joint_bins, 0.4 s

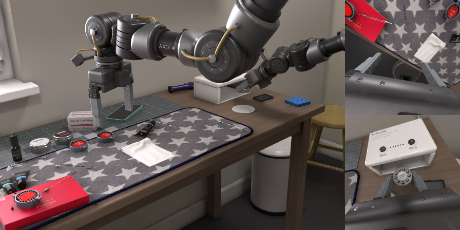R joints -3 18 0 73 4 -24 26, 513 -471 58, 72 -26 -64, -34 -94 0, 50. L joints 30 -2 -5 70 2 -100 3, 594 218 183, 0 0 -100, 0 -100 0, 110. Torso joints 945. Camera -16 957 546, 48 -80 -37, -86 -50 -4

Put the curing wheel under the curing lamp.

158 128 125 79 123 149 126 94 128 128 128 128 128 128 128 255 128
